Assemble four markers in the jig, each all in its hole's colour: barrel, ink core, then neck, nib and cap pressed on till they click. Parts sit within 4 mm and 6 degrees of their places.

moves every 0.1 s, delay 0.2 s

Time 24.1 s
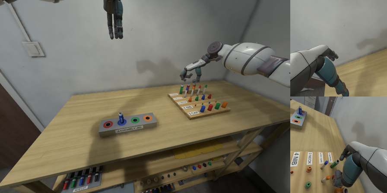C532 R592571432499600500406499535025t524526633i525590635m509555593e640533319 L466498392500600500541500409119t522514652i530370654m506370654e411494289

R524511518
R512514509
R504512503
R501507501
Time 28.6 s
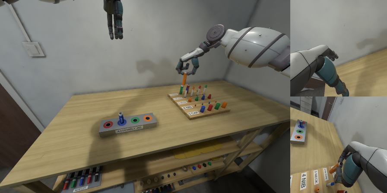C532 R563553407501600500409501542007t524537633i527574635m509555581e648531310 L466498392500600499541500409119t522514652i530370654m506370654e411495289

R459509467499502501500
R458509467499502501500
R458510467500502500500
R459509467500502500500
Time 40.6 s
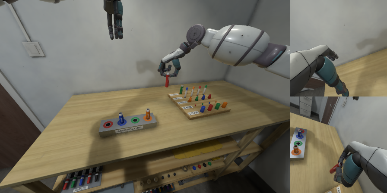C532 R532553398500600500409500542007t524537633i527574635m509555582e640526319 L466498392500600499542500409119t522514652i530370654m506370654e411494289

R455507471500502501500e488496510
R455506471e486493511
R455507471500502501500e483493513
R456507472e481493514
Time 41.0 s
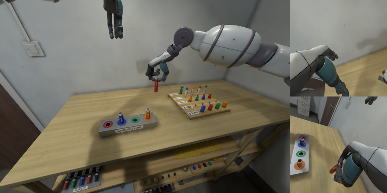C532 R510556384500600500411500545007t524537633i527574635m509555582e634523323 L466498392500600500541500409119t522514652i530370654m506370654e411494289

R456507472500502500500e478491515
R456507472e475490516
R455507471499501501500e473489516
R455507471500501501500e471488516
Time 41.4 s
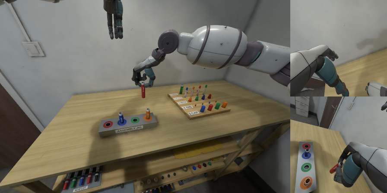C532 R493559374501600500412501547007t524537633i527574635m509555582e625519330 L466498392500600499541500409119t522514652i530370654m506370654e411494289

R456506471500502500500e467489517
R456506471e465490517
R455507472500501501500e463490516
R456508472e462488514
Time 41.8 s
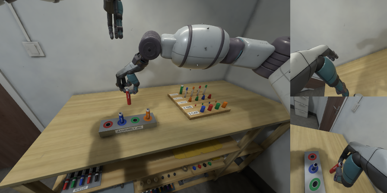C532 R471562360501600500413501549007t524537633i527574635m509555582e610514337 L466498392500600500542500409119t522514652i530370654m506370654e411494289

R459509473e461490513
R464510476e465496512
R475514484
R487517492
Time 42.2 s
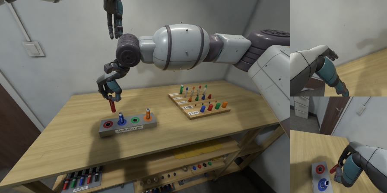C532 R455566350500600500413500550007t524537633i527574635m509555582e594510343 L466498392500600500541500409119t522514652i530370654m506370654e411494289

R496512497
R500507499
hold
hold
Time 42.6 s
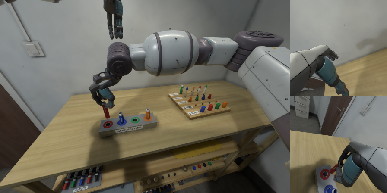C532 R452571348500600500413500550007t524537633i527574635m509555582e590512345 L466498392500600500541500409119t522514652i530370654m506370654e411494289

hold
hold
hold
hold
hold
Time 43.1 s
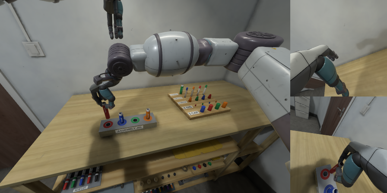C532 R452571348500600500413500550007t524537633i527574635m509555582e590512345 L466498392500600500541500409119t522514652i530370654m506370654e411494289

R501502496
R501505492
R502508489
R502510488
R501510491
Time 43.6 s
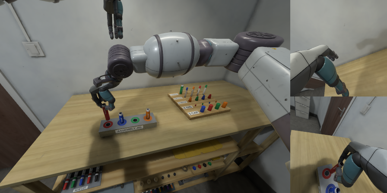C532 R453574344500600500413500550007t524537633i527574635m509555582e591512345 L466498392500600500541500409119t522514652i530370654m506370654e411494289

R500509495e499506502
R500508498e500507502
R501507499
R500508500
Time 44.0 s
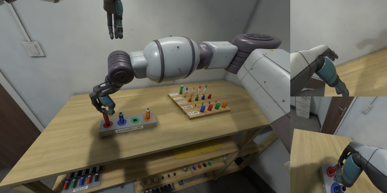C532 R453577342500600500413500550007t524537633i527574635m509555582e590514345 L466498392500600500541500409119t522514652i530370654m506370654e411494289

R500511500
R500512500
R500512500
R500511500
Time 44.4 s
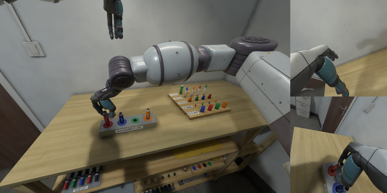C532 R453581342500600500413500550007t524537633i527574635m509555582e590516346 L466498392500600500541500409119t522514652i530370654m506370654e411494289

R501508500
R501504500
hold
hold
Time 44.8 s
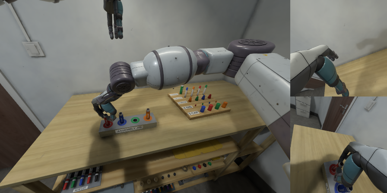C532 R453585342500600500413500550007t524537633i527574635m509555582e590517346 L466498392500600500541500409119t522514652i530370654m506370654e411494289

R499501500t500502500m500501499
R499502500t500501500i500499500m500500499
R500502500t500499500i500501500m500499500
Rm500499501
Rt500499500i500501500
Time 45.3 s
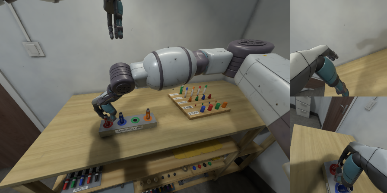C532 R453586342500600500413500550008t524536633i527575636m509555581e590517346 L466498392500600500541500409119t522514652i530370654m506370654e411494289

R500499500t500499500i500501500
R500494500t500497500i499503500e501501500
R500486501t500494500i499509500m500500503
R502476502t500491501i499511499m500500507
